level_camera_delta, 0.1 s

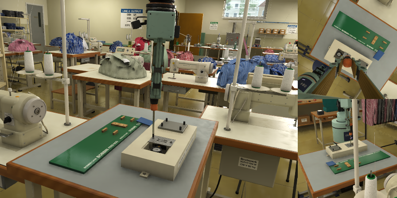R 33 189 766, 0 100 0, -1 0 100, 32. Base. Camera 417, 2 28 96, 100 -5 0

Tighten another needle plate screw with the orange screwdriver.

R500501501500541500468 B500500500
